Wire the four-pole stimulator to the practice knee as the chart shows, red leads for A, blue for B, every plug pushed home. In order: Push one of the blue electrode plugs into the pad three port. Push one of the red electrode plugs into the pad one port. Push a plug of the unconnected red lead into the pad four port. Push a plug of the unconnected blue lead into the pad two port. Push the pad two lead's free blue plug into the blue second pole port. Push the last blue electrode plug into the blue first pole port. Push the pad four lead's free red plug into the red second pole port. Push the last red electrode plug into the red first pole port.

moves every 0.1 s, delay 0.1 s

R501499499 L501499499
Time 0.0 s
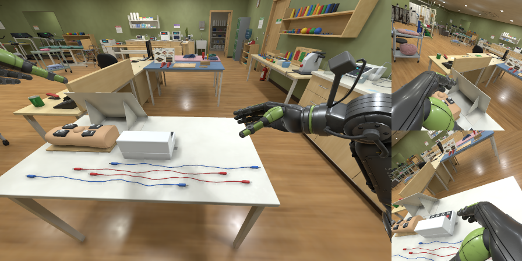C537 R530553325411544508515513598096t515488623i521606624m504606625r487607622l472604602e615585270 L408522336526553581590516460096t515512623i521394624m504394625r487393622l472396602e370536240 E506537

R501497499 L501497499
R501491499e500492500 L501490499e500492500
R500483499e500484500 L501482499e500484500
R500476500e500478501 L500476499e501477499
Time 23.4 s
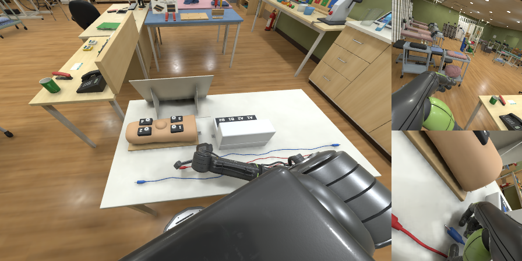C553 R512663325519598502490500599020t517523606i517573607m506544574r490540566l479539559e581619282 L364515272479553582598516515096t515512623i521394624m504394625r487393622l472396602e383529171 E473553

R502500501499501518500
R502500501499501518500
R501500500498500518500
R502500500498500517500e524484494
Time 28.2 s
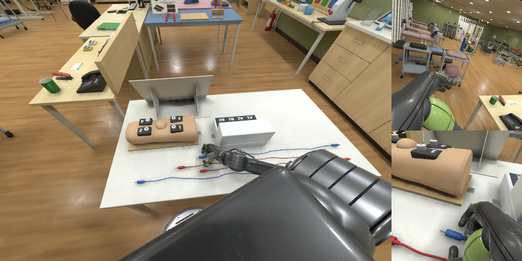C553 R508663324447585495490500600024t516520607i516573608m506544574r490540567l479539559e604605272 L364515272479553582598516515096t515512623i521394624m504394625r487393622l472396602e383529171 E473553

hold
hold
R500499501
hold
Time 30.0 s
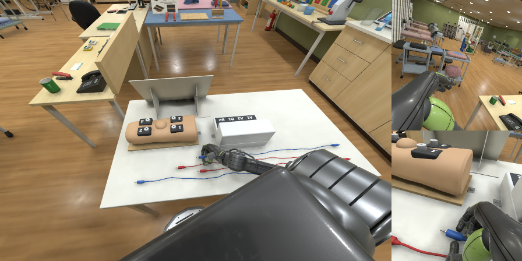C553 R508663325447585495490500600009t518529607i518560608m506544574r490540567l479539559e604605272 L364515272479553582598516515096t515512623i521394624m504394625r487393622l472396602e383529171 E473553

Rt500504500i501495500
Rt500504500i500495500
Rt500502498i500497498r500500499
Rt501507496i501493495m500500497r500500497l500500498
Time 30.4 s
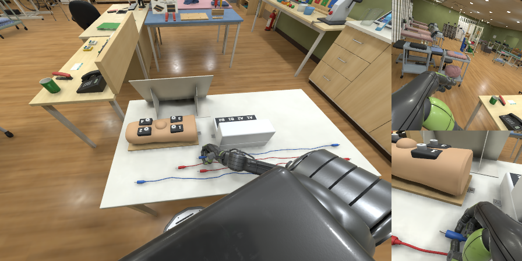C553 R508663325447585495490500600004t517532607i519557609m506544574r490540567l479539559e604605272 L364515272479553582598516515096t515512623i521394624m504394625r487393622l472396602e383529171 E473553

Rt501511494i502489493l501500497
Rt501512495i502488494m500500497r500500497
Rm500500497r500500497l501501497
Rt501513493i502487492m500500497r500500497
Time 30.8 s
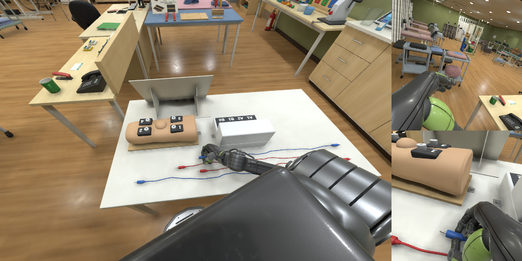C553 R508663325447585495490500600002t518533606i519556608m506544571r490540564l479539557e604605272 L364515272479553582598516515096t515512623i521394624m504394625r487393622l472396602e383529171 E473553

R501499500t502514492i498486491m500500497r500500497l500500498
R501497501t502511494i497489494m500500497r500500497l500500498
R500492501t502508496i500491495m500500497l500501498
R500486500m500500497r500501497l500501498
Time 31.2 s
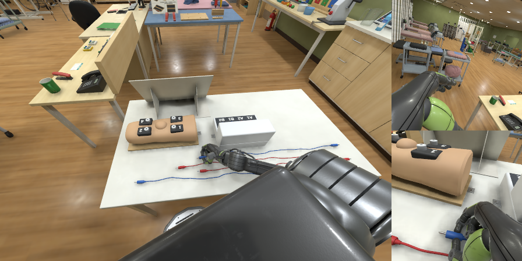C553 R508662325448585495490500600001t517534607i522556609m506544567r490540560l479540554e604604273 L364515272479553582598516515096t515512623i521394624m504394625r487393622l472396602e383529171 E473553

R500481499m500500497l500501498
R500477500501500499500r500501498
R496475503503497495500
R491474507506495489500i501490495m500501499r500501499l500501499
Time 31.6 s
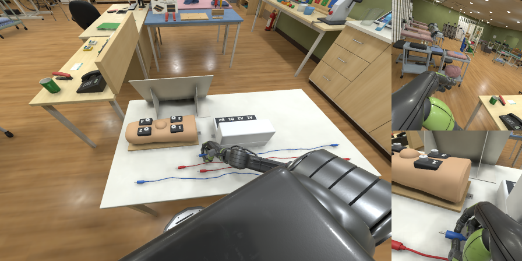C553 R508654325449586496490499599001t517534607i520556609m506544564r490541557l478541551e605602276 L364515272479553582598516515096t515512623i521394624m504394625r487393622l472396602e382529171 E473553

R486472512508493483500t501509495i501490494
R481470517510491480500r500501499
R480471519511490478500t501511494i500488493r500502499
R480473519512490477500t502513493i501486492
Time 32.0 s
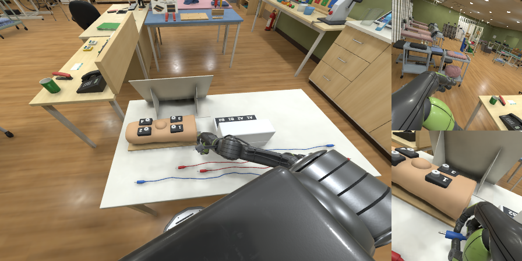C553 R502642331472596504477490597002t517534607i521556609m506545563r490542556l478542551e594607290 L364515272479553582598516515096t515512623i521394624m504394625r487393622l472396602e382529171 E473553

R482475520512490477500
R485476520512491478500t501508495i500490494m500501499
R487476520512491478500
R488477520513491477500
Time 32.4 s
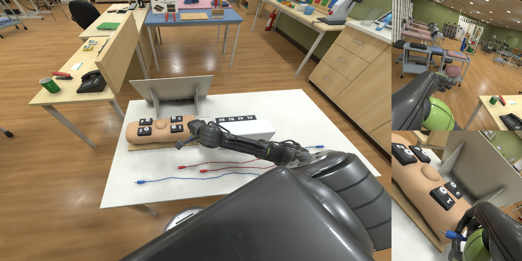C553 R496632340504598520460483590002t517534607i519555609m506545562r490543556l478542551e576609304 L364515272479553582598516515096t515512623i521394624m504394625r487393622l472396602e383529171 E473553

R488478521513490477500e468488530
R489478522512490478500
R489477524512491478500
R489477525512491478500
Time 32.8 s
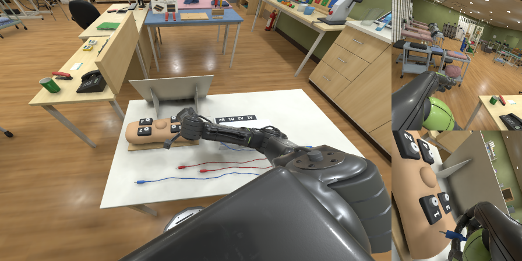C553 R492622351532586540442484580002t517534607i519556609m506546562r490543556l478542551e563603316 L364515272479553582598516515096t515512623i521394624m504394625r487393622l472396602e383529171 E473553

R488478527512491479500t500509495i502489493
R488479528512491479500t500510495
R487483527512492480500t500511494i502487492
R487488525511493482500t501513492i503485490
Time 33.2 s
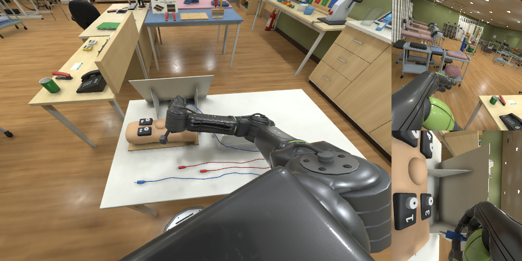C553 R487612364551563559428492569002t516534607i519555609m506546562r490543556l478542551e554596324 L364515272479553582598516515096t515512623i521394624m504394625r487393622l472396602e383529171 E473553

R491497518508494486500t502515491i503484489
R495503510506495490500t502516490i502483488
R499503504503497495500t502515491i503484489
Rt501511494i502487492
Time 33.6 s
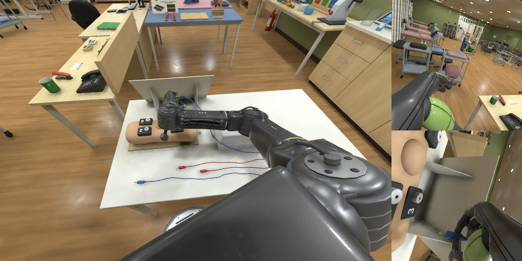C553 R484611371556546569423499563002t515534607i519555609m506546562r490543556l478542551e551594325 L364515272479553582598516515096t515512623i521394624m504394625r487393622l472396602e383529170 E473553

Rt501508496i502490494
hold
hold
Ri499491495
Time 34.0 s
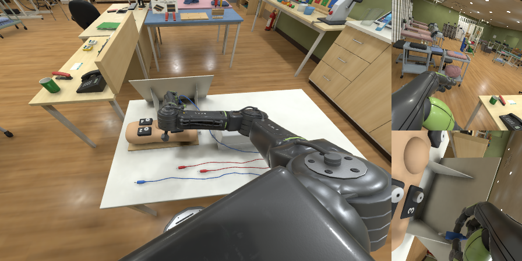C553 R483611371556544570422500563002t515534607i522555609m506546562r490543556l478542551e550594325 L364515272479553582598516515096t515512623i521394624m504394625r487393622l472396602e383529171 E473553

R502499499
R502499498
hold
hold
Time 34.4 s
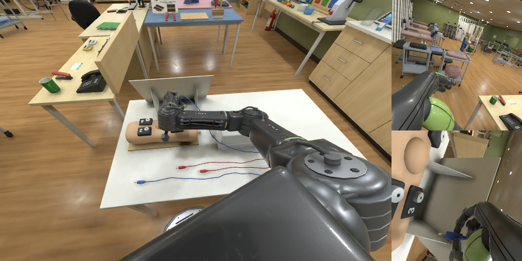C553 R484611371556545570422500563002t515534607i521555609m506546562r490543556l478542551e551594325 L364515272479553582598516515096t515512623i521394624m504394625r487393622l472396602e383529171 E473553

hold
R494506500501500501500
R486512499502500501500e486503498
R483514498502500502500
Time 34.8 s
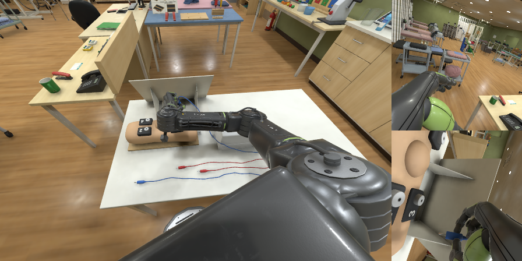C553 R481613371556545570422499563002t515534607i520555609m506546562r490543556l478542551e550594325 L364515272479553582598516515096t515512623i521394624m504394625r487393622l472396602e383529171 E473553

R483513499503500502500
R483514499503500502500
R485512499502500502500
R492511499502500502500
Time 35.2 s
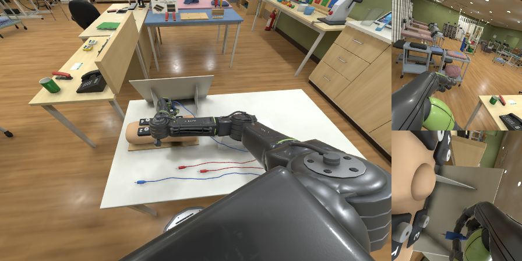C553 R473620370555543572422494563002t515534607i520555609m506546562r490543556l478542551e543597323 L364516272479553582598516515096t515512623i521394624m504394625r487393622l472396602e383529171 E473553

R498510499502499502500
R502506500
R502501500501500501500
hold
